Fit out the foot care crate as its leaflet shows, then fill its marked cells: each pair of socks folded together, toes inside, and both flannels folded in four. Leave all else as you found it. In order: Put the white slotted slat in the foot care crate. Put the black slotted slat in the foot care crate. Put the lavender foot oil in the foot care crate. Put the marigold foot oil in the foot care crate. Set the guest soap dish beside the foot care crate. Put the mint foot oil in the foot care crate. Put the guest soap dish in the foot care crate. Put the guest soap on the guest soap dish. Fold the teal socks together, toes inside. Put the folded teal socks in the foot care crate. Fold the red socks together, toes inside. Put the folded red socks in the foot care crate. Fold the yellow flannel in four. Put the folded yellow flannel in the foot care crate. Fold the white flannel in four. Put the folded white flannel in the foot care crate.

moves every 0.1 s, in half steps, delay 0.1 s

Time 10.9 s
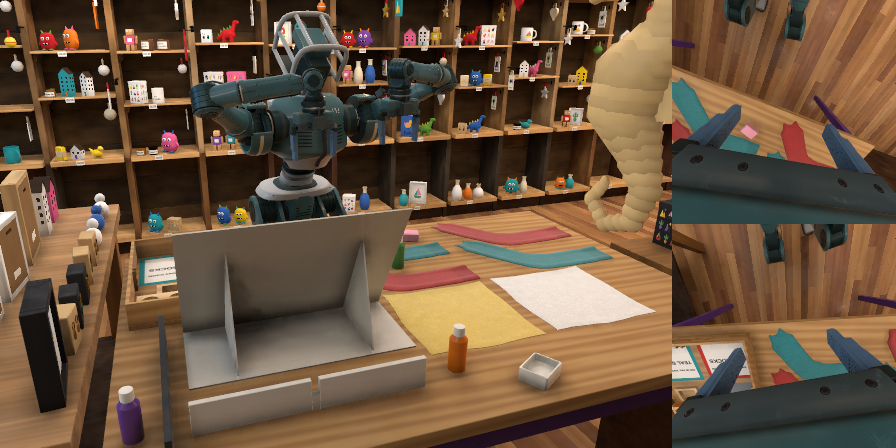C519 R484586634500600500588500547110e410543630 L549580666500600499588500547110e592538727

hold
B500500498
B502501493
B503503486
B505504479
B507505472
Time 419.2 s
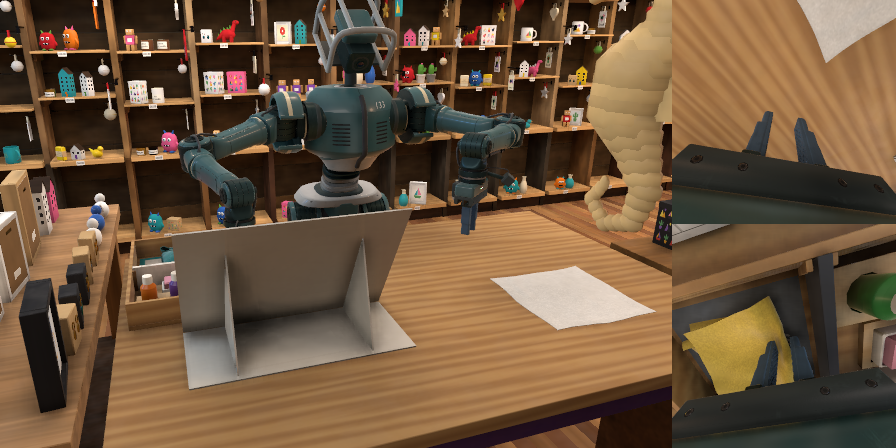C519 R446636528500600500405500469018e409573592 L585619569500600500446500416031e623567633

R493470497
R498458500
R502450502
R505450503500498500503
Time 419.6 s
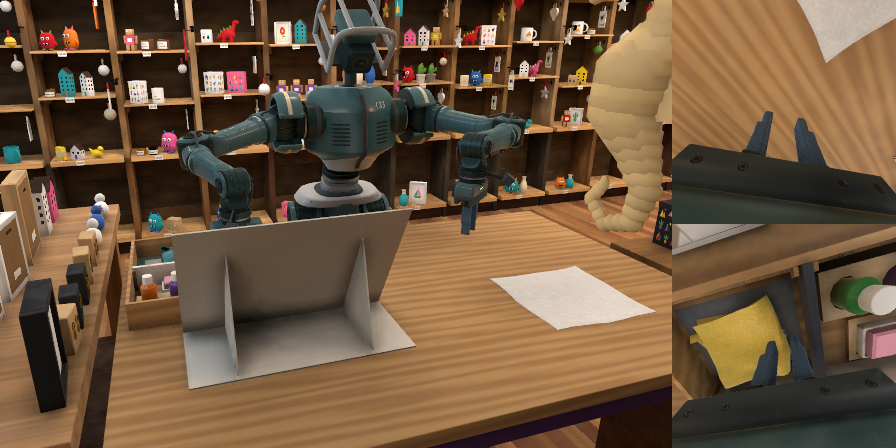C519 R446628527499600500405500469018e408571592 L585619569500600500446500416031e623567633

R515456508500494500500
R530464514500486500500e503484495
R546470521500476500500e507486493
R559474530502470500506e511490490
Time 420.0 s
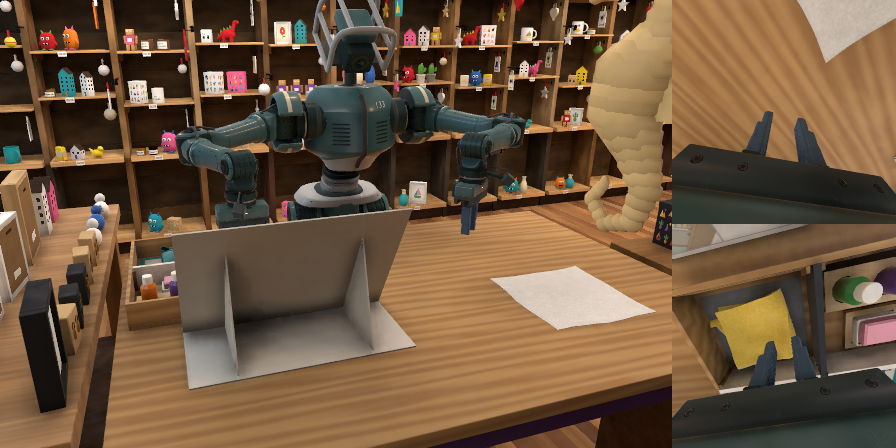C519 R451620530499600500408499460021e409568592 L585619569500600500446500416031e623566633

R566478533502466500500
R568478532500466500503
R566478535500466500500
R564480533500468500500
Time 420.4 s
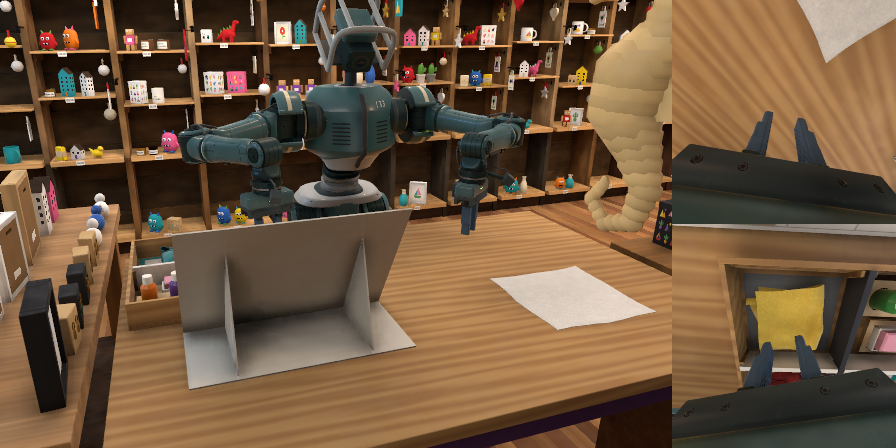C519 R464616536499600500419499441030e411567590 L585619569500600500446500416031e623567633

R539488518500480500500
R515496506
hold
hold
hold
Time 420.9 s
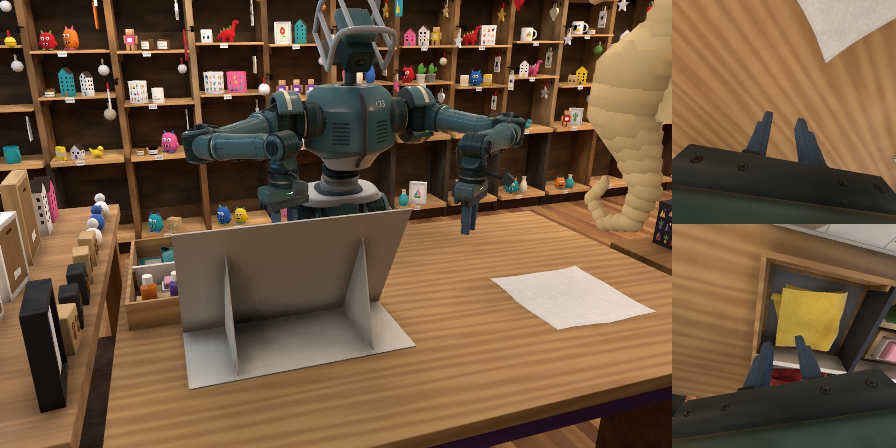C519 R471613540499600500427499432030e414566588 L585619569500600500446500416031e623567633

B500503500
B500507500
L502500500 B500511500
B500515500
B500520501
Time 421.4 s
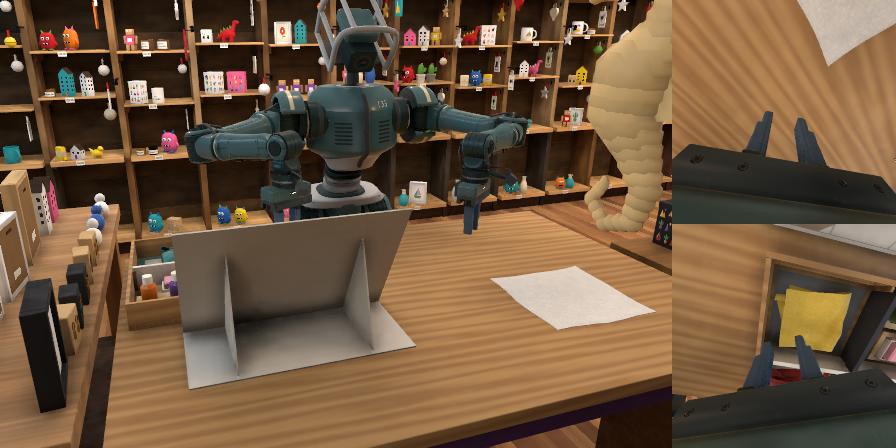C519 R473613541499600500427499432030e416566589 L587619570500600500446500416031e625567634

B500524501
B500528501
B500530500
B500533500
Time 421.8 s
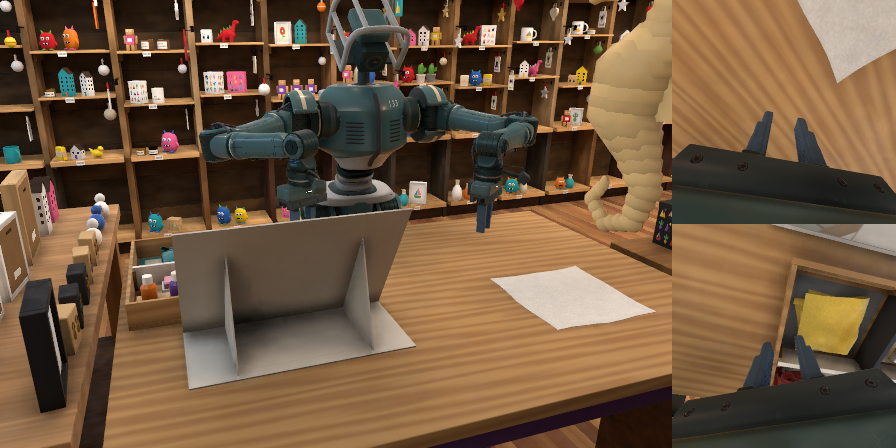C519 R484613544499600500427499432030e429566593 L598619573500600500447500415031e638567638

B500535501
B500537501
B500538501
B500539500
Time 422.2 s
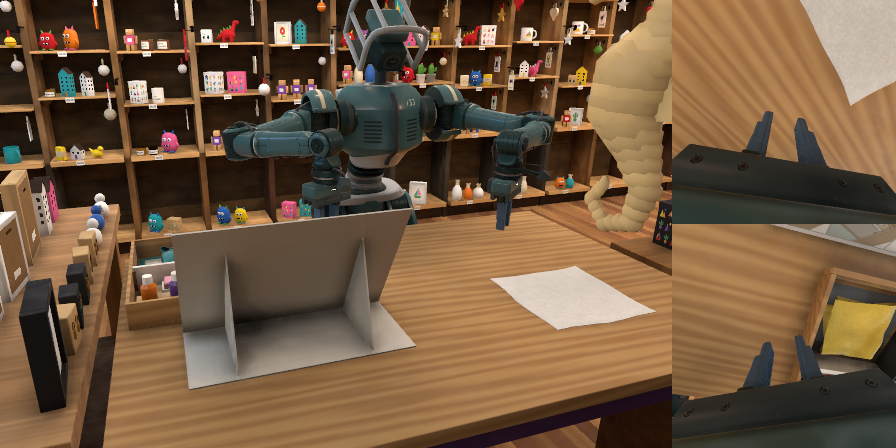C519 R499613549499600500427499432030e444566597 L613619578500600500447500415031e652567643

B500539501
B500538501
B500537501
B501535500
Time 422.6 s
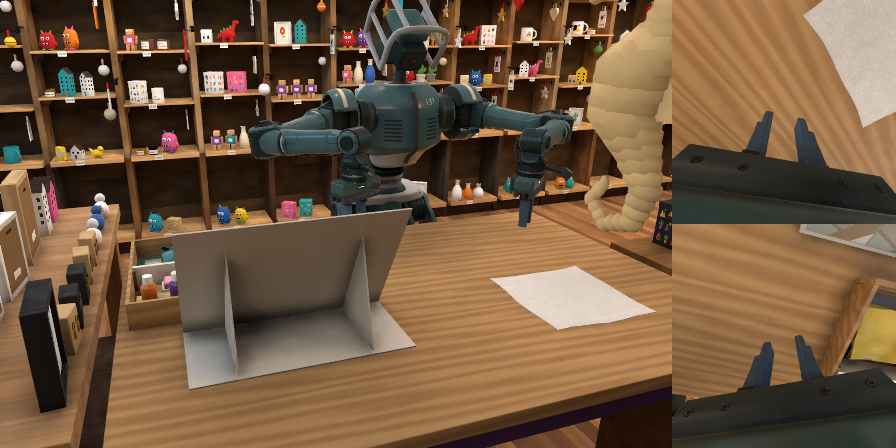C519 R514613554499600500427499432030e459566602 L629619583500600500447500415031e668567648

B501533500
R500500500 B500530501
B500527501
B500523501
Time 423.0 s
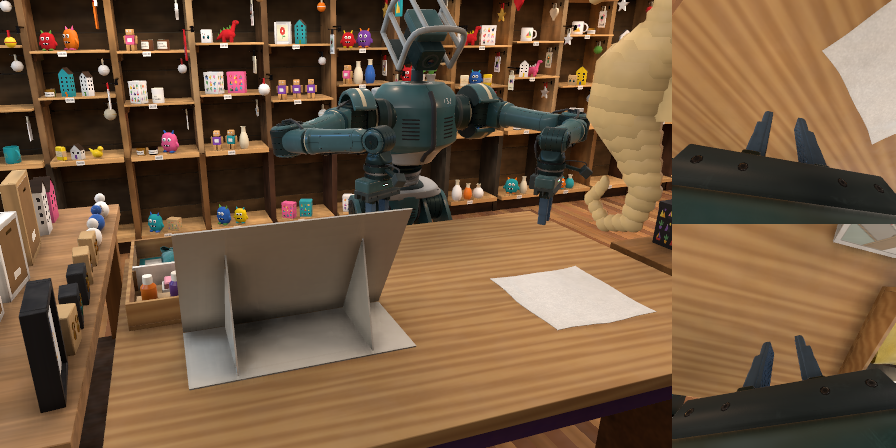C519 R528613558499600500427499432030e472566606 L642619588500600500447500415031e681567652

B500520500
B500515500
B500511500
B500506500
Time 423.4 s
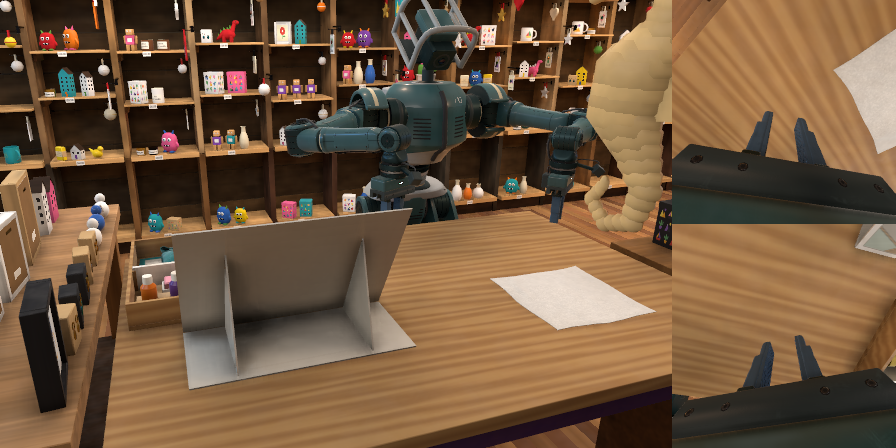C519 R535613560499600500427499431030e478566608 L649619590500600500447500415031e687567655

hold
hold
R525508494500486500500 L498504488500488500500
R551514490500472500500 L496510476500478500500
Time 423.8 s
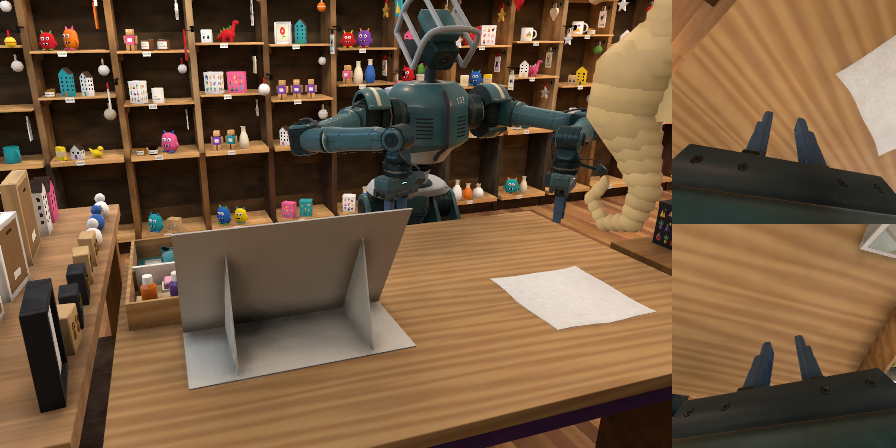C519 R536613560499600500428499431030e480567607 L650619590500600500448500415031e687567654

R563518489500466500500 L496514470500472500500
R561518489498464500500 L496512472498472500500
R561518489498464500500 L494512473498472500500
R563518489500466500500 L496512470498472500500
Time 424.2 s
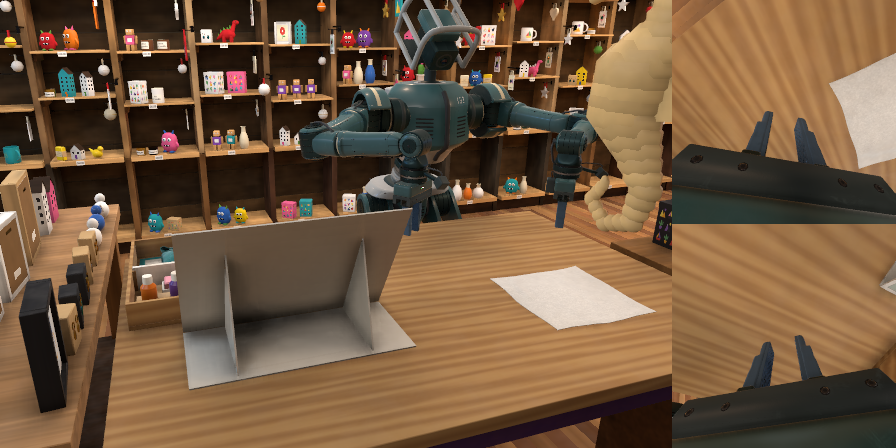C519 R549617558499600499448499415030e490568602 L649621584500600499466499406031e683568650

R563518487500466498500 L496512470500472500500
R561518489498466498500 L496510472500472500500
R561518489498466500500 L494512473498472500500
R563518489500466500500 L496512472498472500500
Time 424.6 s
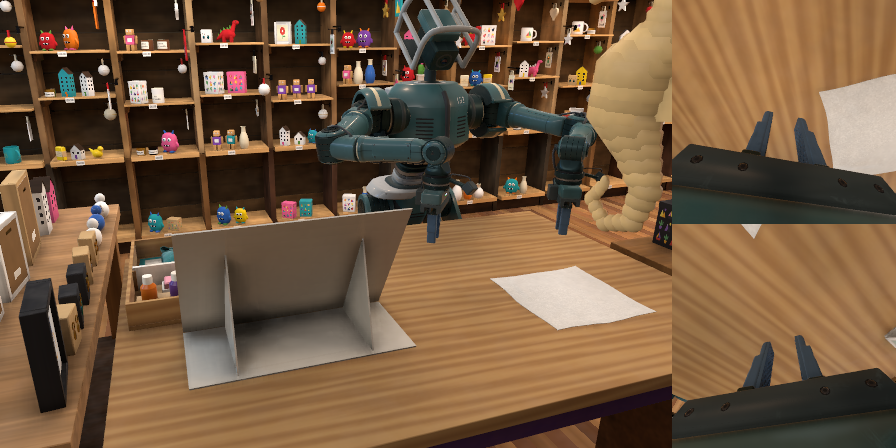C519 R562621556499600499470499405030e502570598 L648624578500600499486499401031e678569647

R563518489500464500500 L496512472500472500500
R561518489498464498500 L496510470500474500500
R561518489498466498500 L496512470498474498500
R561518489498466498500 L496512472498472498500
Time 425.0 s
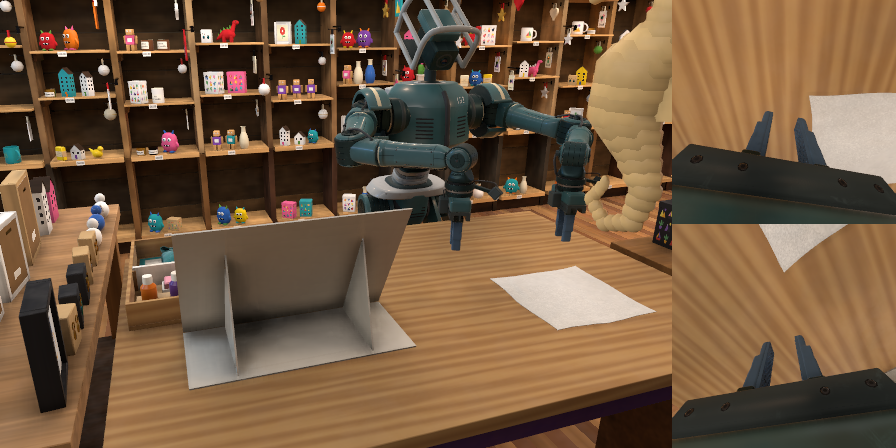C519 R576625553500600498496498400030e514571595 L647626572500600499506499400031e672570643

R563518489500466500500 L496514474500472500500
R561518489500466500500 L498514472500474500500
R557518487498468500500 L498514472498478500500
R551520486498472498500 L500516474498484500500
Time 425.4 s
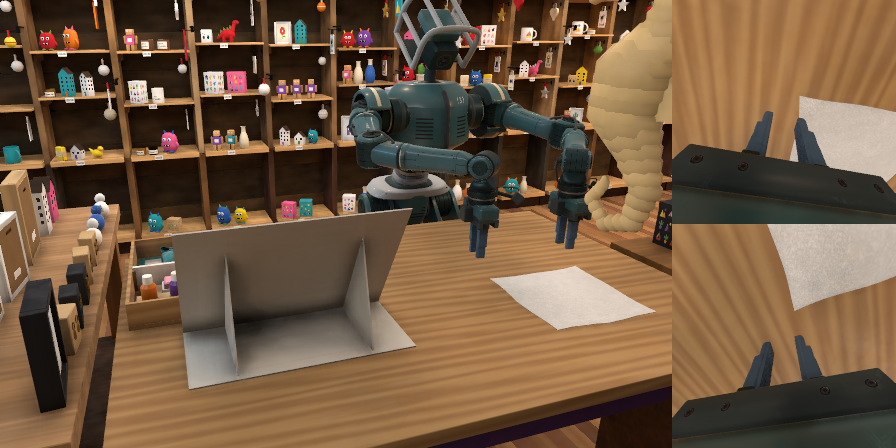C519 R589629551500600498521498402030e529572595 L647629566501600498525498403031e665571639

R542522484500484498500 L502518475498492500500
R532526481500494500500 L505520477
R525526480 L507522477
R523524480 L507522479
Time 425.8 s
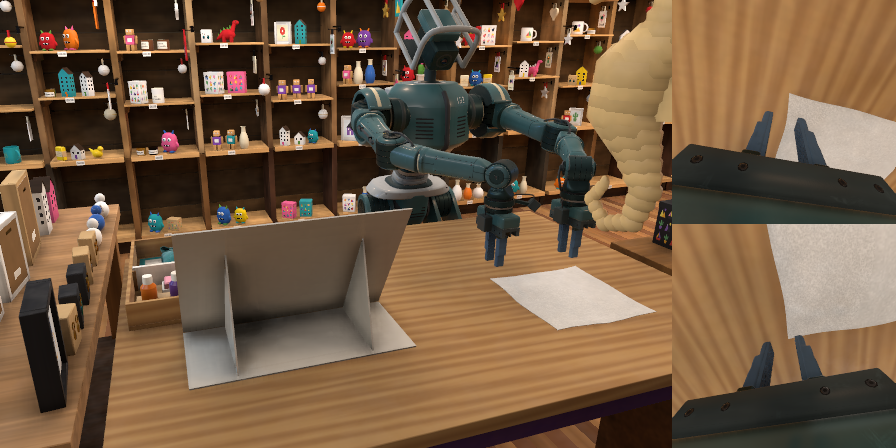C519 R597634547500600498531498405030e541573597 L647633561500600497531497405031e658573636

R514516488 L504514485
hold
hold
L500500500
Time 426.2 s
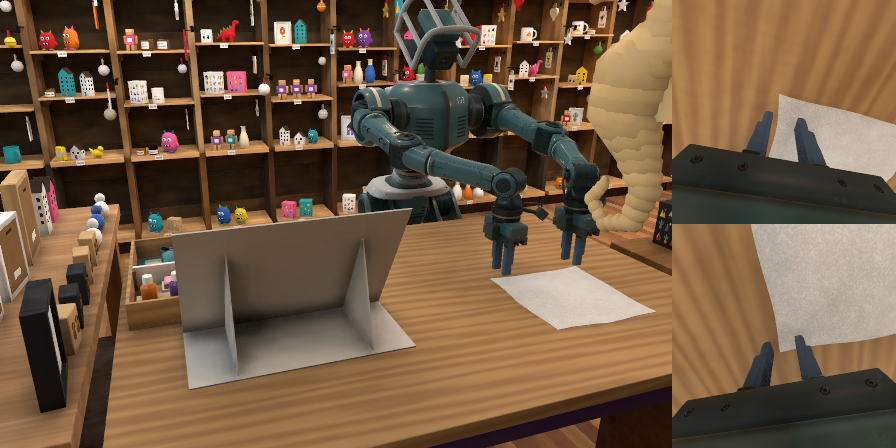C519 R599636545500600498531498405030e546574599 L648636559500600497530497405031e654573635

hold
hold
R502508498 L500508500502498500500
R502518498 L502518498
R502522498502500500500 L499522496
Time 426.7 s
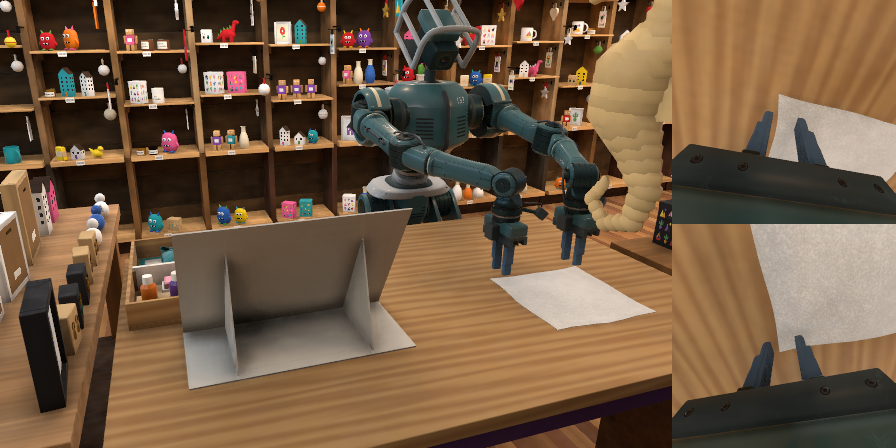C519 R599637545501600498531498405030e547575599 L648637559501600498531498405031e652574634

R502520498 L501520496
R502512500
hold
L500500500
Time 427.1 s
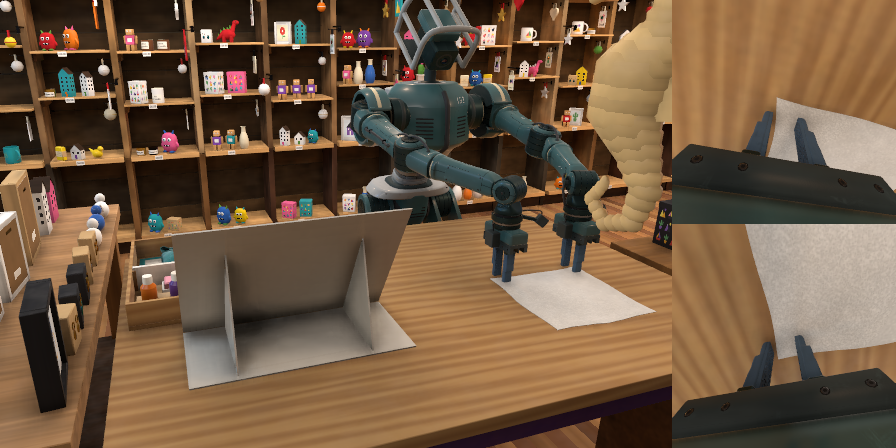C519 R600641544501600498531498405030e549576600 L648640558501600498531498405031e649575634

hold
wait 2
R500502500
R500504500 L500504500
R500506500 L500506500
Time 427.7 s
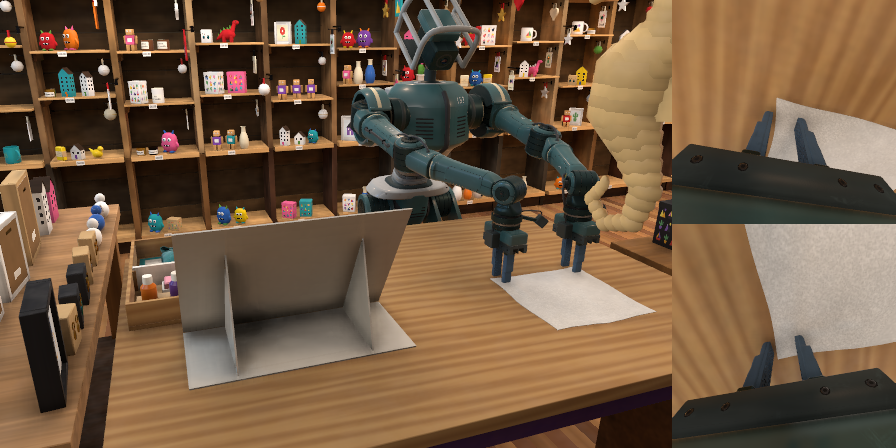C519 R600641544501600498531498405030e549576600 L649640558501600498531498405031e649575634

R500506500 L498506500
R502504500500500500470 L498504500500500500469
hold
L500504500
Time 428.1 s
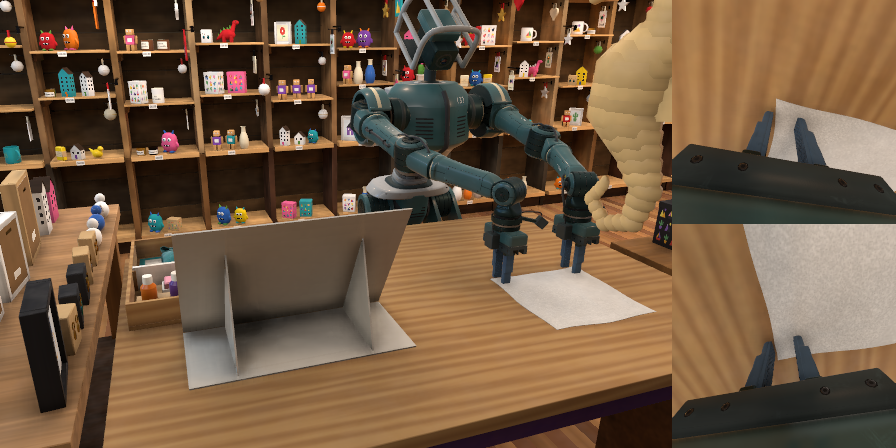C519 R600641544501600498531498405018e550576600 L648641558501600498531498405021e648575634

hold
R498506500 L500506502
hold
hold
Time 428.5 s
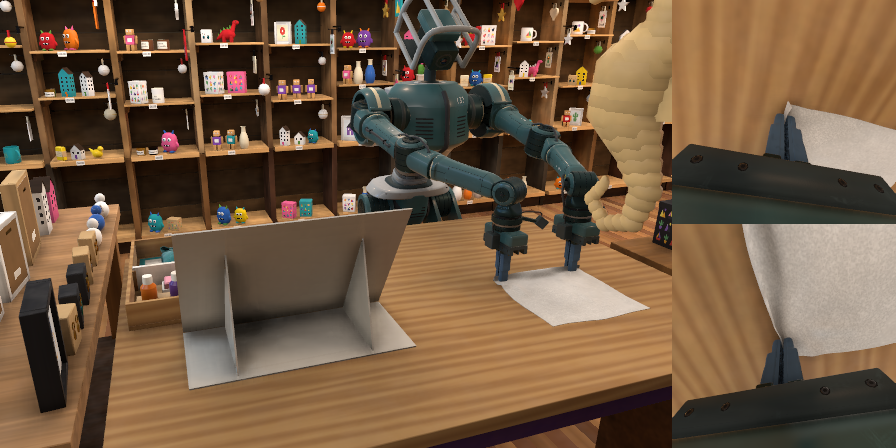C519 R600641544501600498531498405002e549576600 L648641558501600498531497405003e648575634

hold
L500508500
hold
hold
R497498509 L497500509502502502500
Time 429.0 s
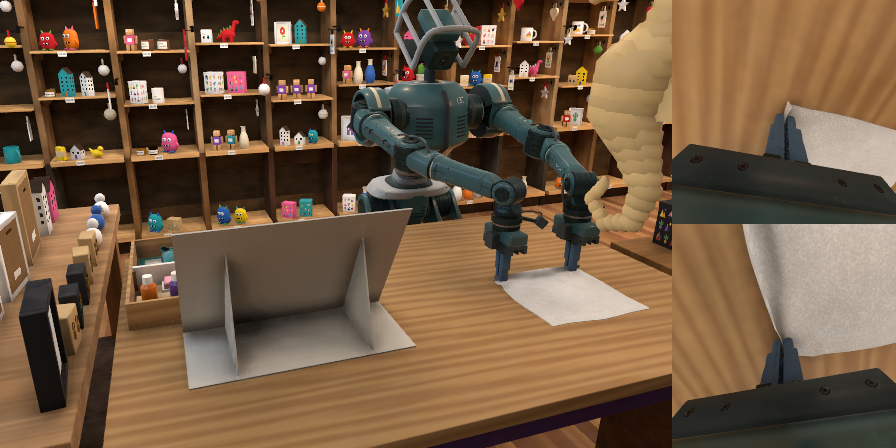C519 R600641544501600498531498405002e549576600 L648641558501600498531498405003e648575633

R493492519 L495494519
R490488530 L493488531
R488488538502500502500 L490486540
R485492547 L485492551
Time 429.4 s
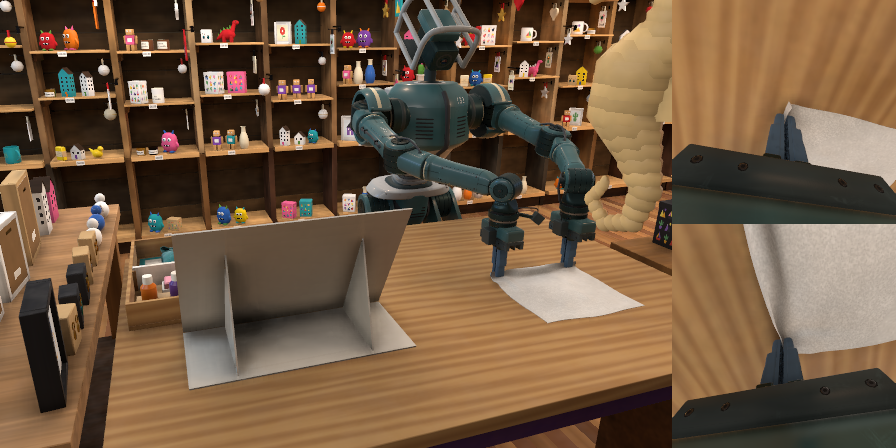C519 R598640550500600498531498405002e539576597 L647639564501600498530498405003e661575638

R480496556 L483496559502502502500
R479498560 L481498563
R479498562 L479496564
R481498563 L481498563
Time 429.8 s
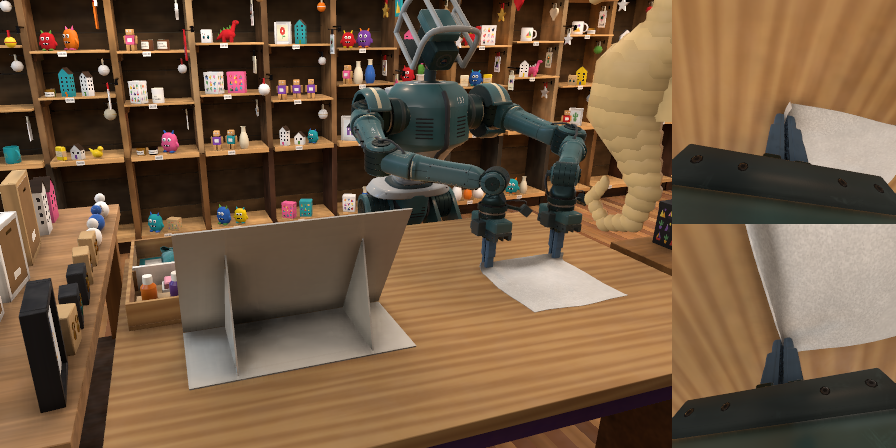C519 R594639562500600499531499405002e526577596 L642638577500600499530499405003e674576645

R479500564 L481498563
R479500562 L479498564502502502500
R479498562 L479498562
R481498561502500502500 L481498561
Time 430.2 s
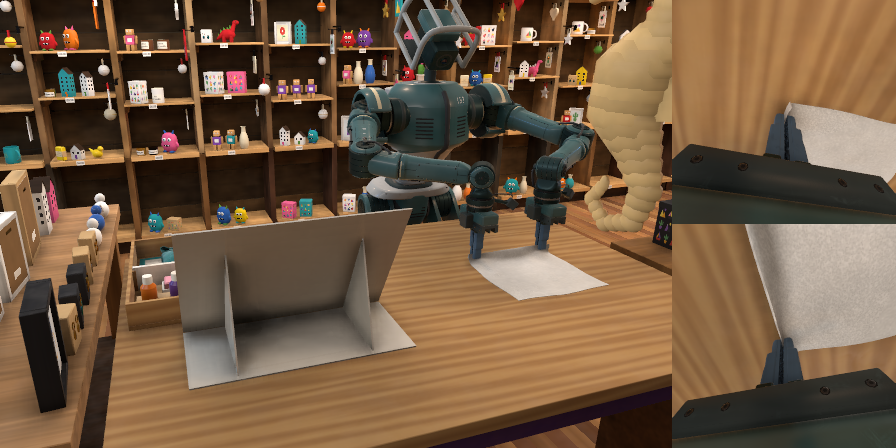C519 R589638576501600499531499405002e517578596 L638638590500600499529499404003e681577651

R481500561 L481498563502502500500
R479500562 L481498563
R479498562 L479498564
R479498562 L479498564
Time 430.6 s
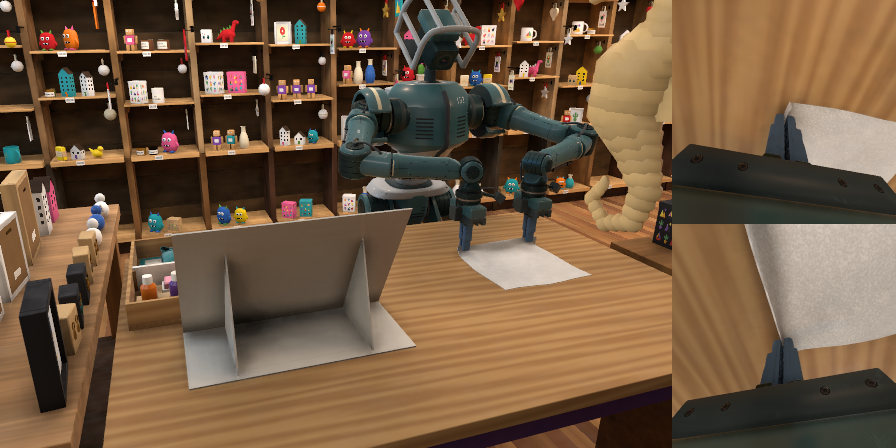C519 R585638589500600500531500405002e510579597 L634637603500600499528499404003e687578656

R481500561 L481500563504502501500
R481500561 L481500563
R481500560 L483500559
R488500538 L489498536
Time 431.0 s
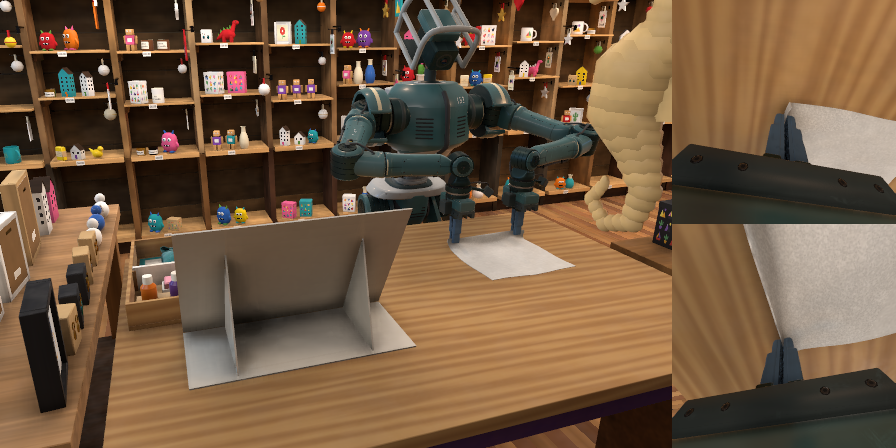C519 R582638601500600500531500405002e507580598 L630637615499600500528501404003e689578659

L496500513
R500500500
L500500500
hold
hold
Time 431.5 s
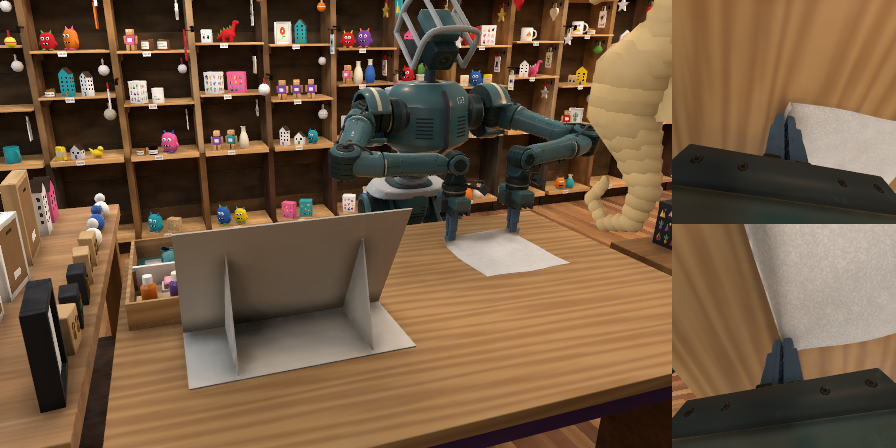C519 R580638604500600500531500405002e505580599 L629637618499600501527501404003e690579660

hold
R501478492 L503480491
R504458485 L504460485
R507452477 L507452479
R508458473 L508458474
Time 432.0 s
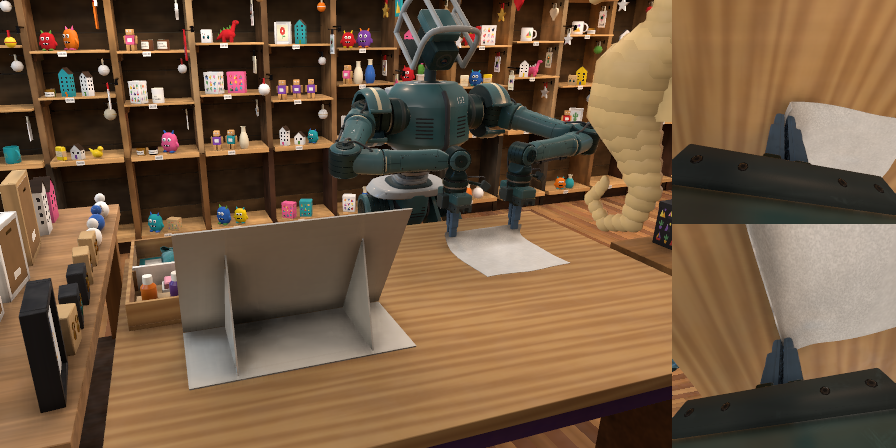C519 R581632602500600500531500405002e506577598 L629632616499600501527501404003e690576659

R509464468 L510464470
R511466466 L509468468500500498500
R511470462 L511470464e492476485
R512474458 L510474460
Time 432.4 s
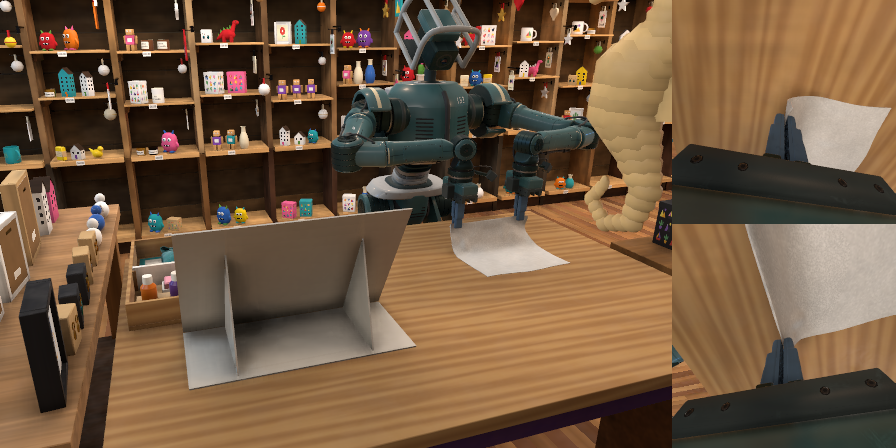C519 R583625596500600500531500405002e508574597 L631625610500600501528501404003e689573657

R514480456 L512480456500498500500
R513486452 L514486456
R515490449 L513492454
R515496449500500500500 L513496452
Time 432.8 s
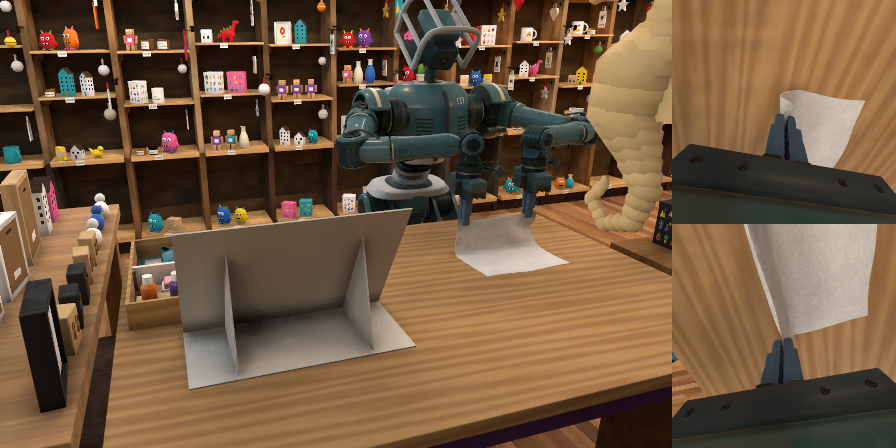C519 R586621585500600500531500405002e512571596 L634620600500600501528501404003e685569653

R515500449 L513500452498498500500
R515506449 L513504452
R515510449 L513510454
R515516451 L513516454
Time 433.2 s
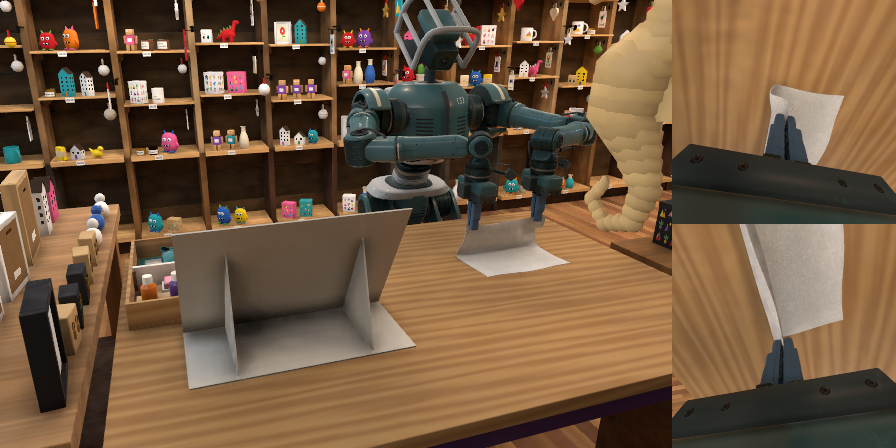C519 R589621574499600501531501405002e518571595 L637620590499600501529501404003e681569649

R513522454 L512522456498498498500
R512526458 L512526460
R512530460 L511532462
R511534462 L509536464
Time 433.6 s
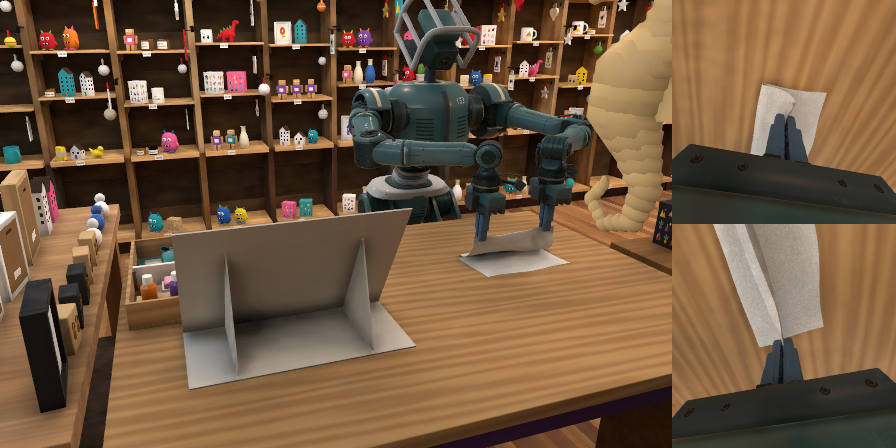C519 R592625566499600501531501405002e523572595 L639624582500600500530500405003e677570646

R509538466 L507538469
R508542473 L508540473
R507546477 L507546479
R505546481 L506546483
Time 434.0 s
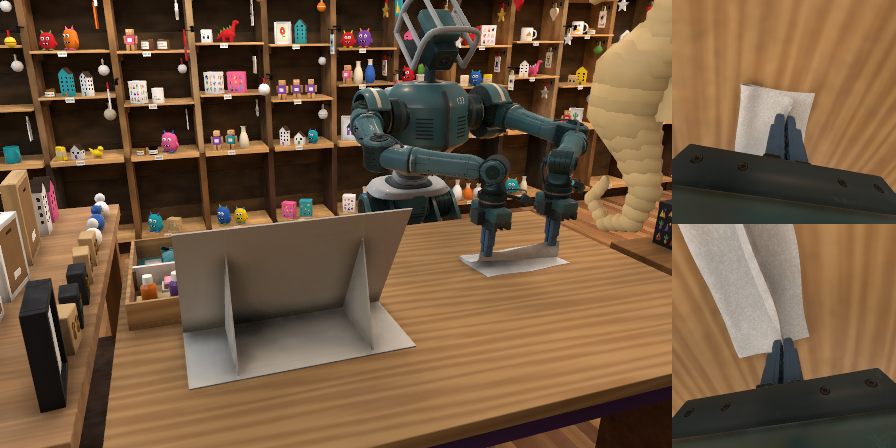C519 R594634558499600500531501405002e530576596 L641634575500600500530500405003e671575643

R502530490 L502530490
R501510496
hold
hold
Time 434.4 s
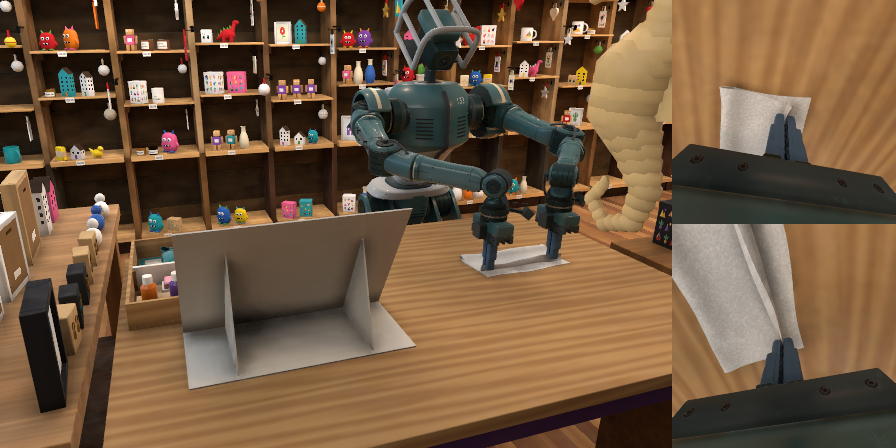C519 R594639556499600500531500405002e532577596 L642639573500600500530500405003e670577642

hold
hold
R500500500500500500515 L500500500500498500515
hold
hold
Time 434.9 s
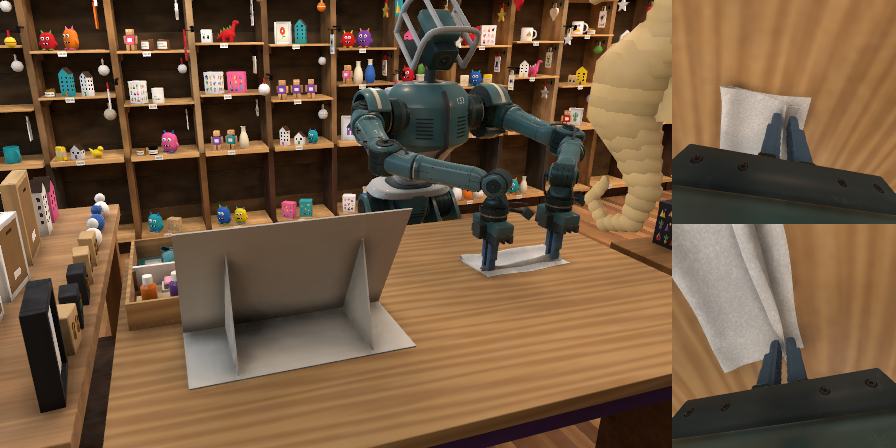C519 R594639556499600500531500405017e532577596 L642639573500600500531499405018e670576642

hold
hold
R501500496 L501500496
R504502489 L502502490
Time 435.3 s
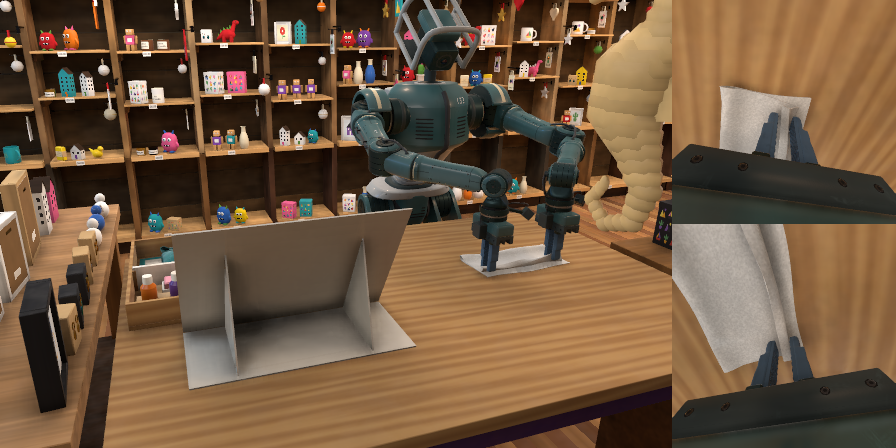C519 R595639555499600500531500405017e532577596 L642639573500600500531500405018e669577642

R506504483498500498500 L506504483498500500500
R507504481 L505504479
R507502479 L507504479498500498500
R507500479498500498500 L507502479
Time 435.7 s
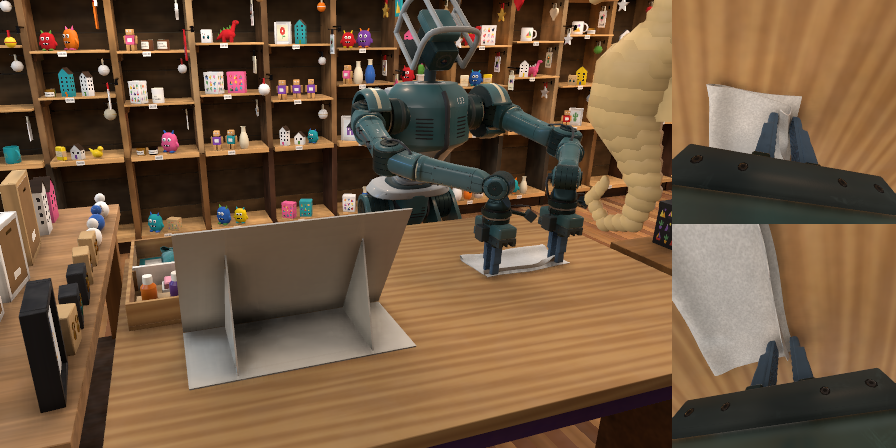C519 R596640551500600499531499405017e536577597 L643640569500600499531499405018e666577640

R507500479496500499500 L507500479498500498500
R507500481 L505498479496500499500
R508496483 L505496481
R504484487500502500507 L506484487500502500507
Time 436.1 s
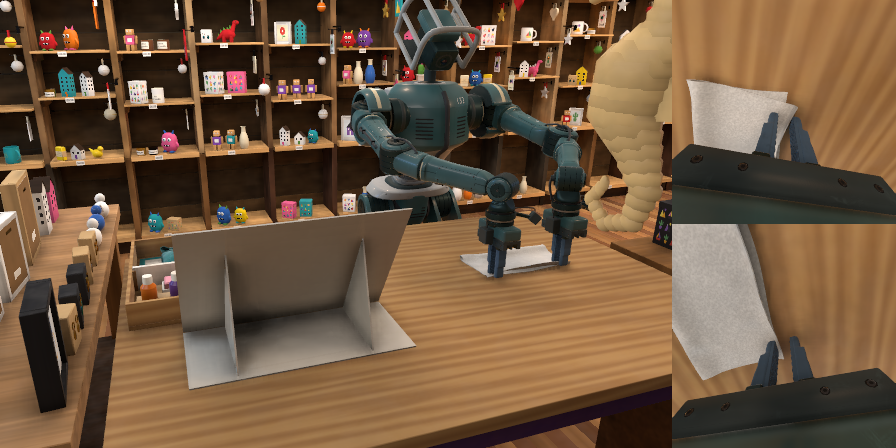C519 R597640548500600497531497405017e539577597 L644639565501600497531497405018e663576639

R503466493 L501466494502506502500
R498454500502504502507 L500454500502508502507
R496452503504504501500 L500454502504508501500
R488460504504510501500 L501464504504514499500
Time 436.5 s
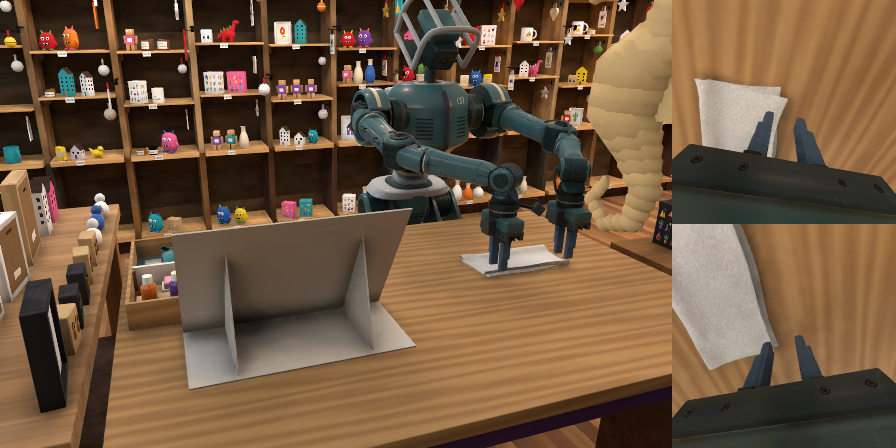C519 R597631547500600499529499404030e541572597 L645631564500600499526499403029e662572637

R479472505502522500500 L497476507502524500500
R471480508500530500500 L498486510500530500500
R465486511500534500500 L496496513500532500500
R462490514502534502503 L496500515500534500503
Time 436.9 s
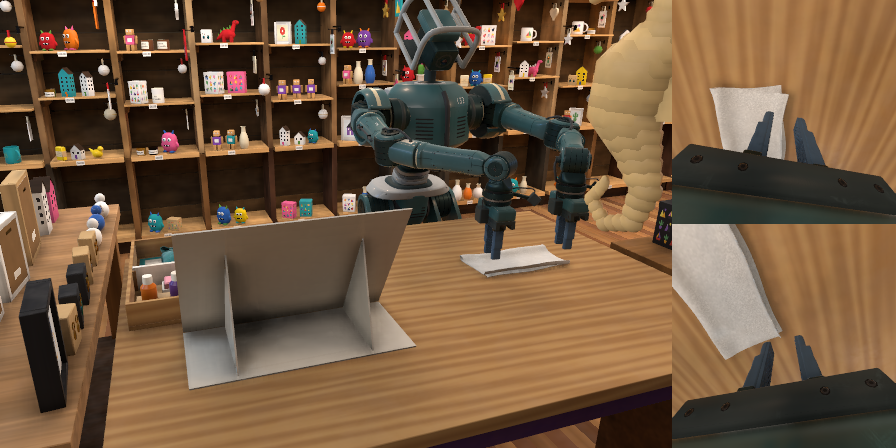C519 R592627548500600499509499400030e533571595 L644627566500600499506499400029e664570638

R460492514502534502500 L496502517500536500500
R461492512500536500500 L496502517500536500500
R461492512500536500500 L496502515500534500500
R459492512500534500500 L496502515500534500500
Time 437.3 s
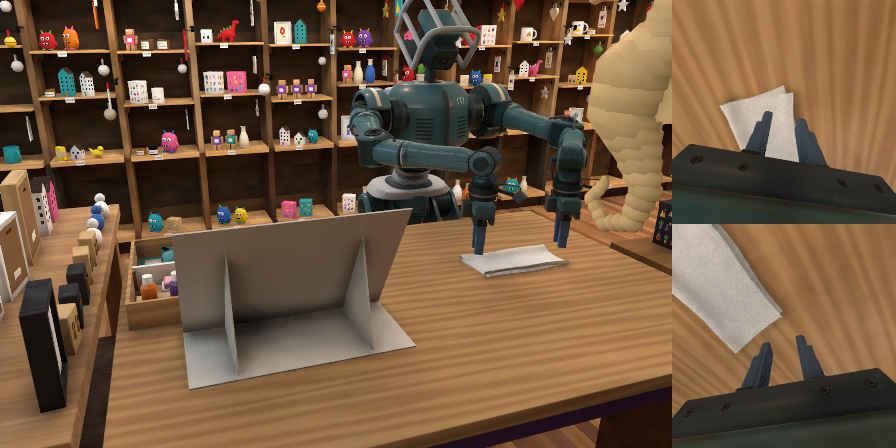C519 R583625551500600500483500401033e522571595 L643628569500600499480499402032e668571640

R460492514500534500500 L496502515500534500500
R461492512500536500500 L498502514500534500500
R461492510502534500500 L496502515500534500500
R461494508502534502500 L496502515502534500500
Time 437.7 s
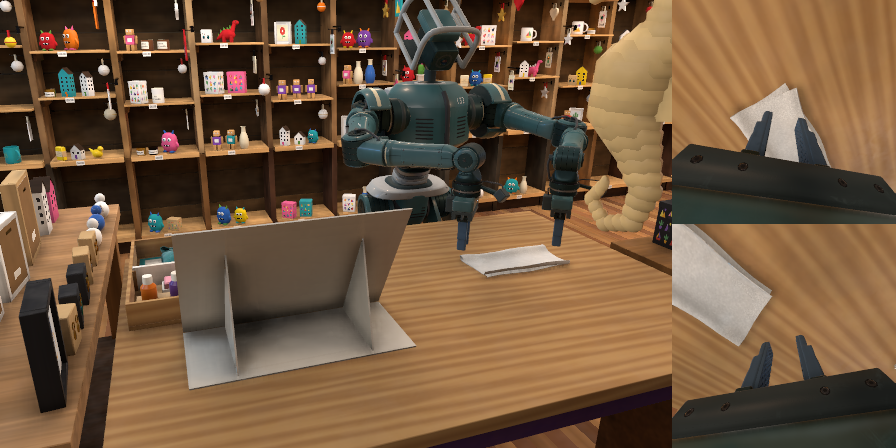C519 R575623554500600500459500409033e512571595 L643628572500600499456499410032e671571642

R458496506500534502500 L496502515502534500500
R460496504500536500500 L496500515500534500500
R460498502500536500500 L496500515500534500500
R460498502500534500500 L496502515500536500500
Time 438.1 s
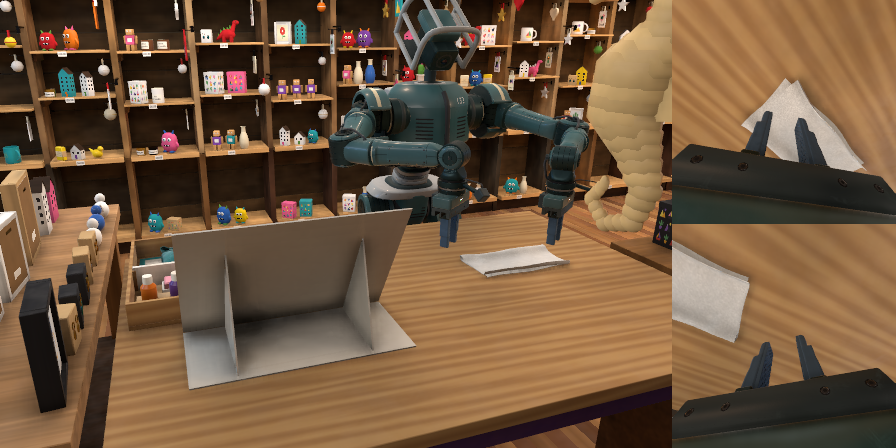C519 R566622555500600500437500423033e504571597 L642628575500600500435500424032e673571643

R458500500500534500500 L496502515500536500500
R458498500500534500500 L496502515500534500500
R460498502500534500500 L496502515500534502500
R460498502500534500500 L498506512500534502503
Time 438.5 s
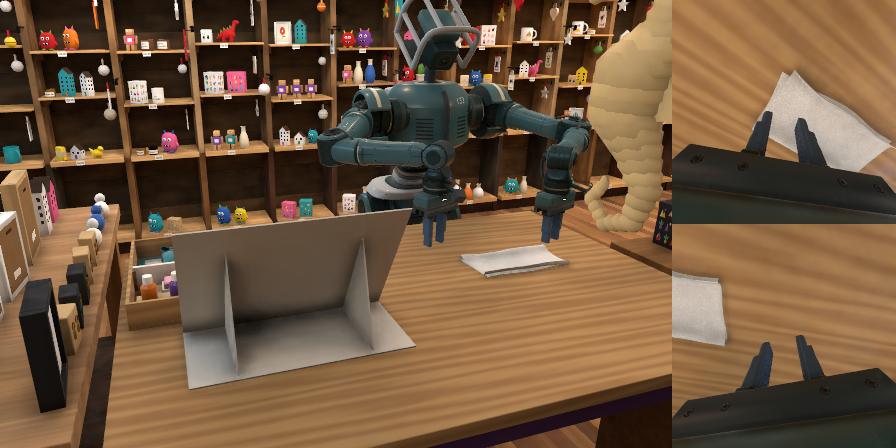C519 R559622555500600500421500438033e499571599 L641629578500600500420500440032e675571644

R460498500502536502500 L498512510498534502500
R460498500502536502500 L497520507498532502500
R460498502500534500500 L498526502498532502500
R466498501500526500500 L500524500500524502500
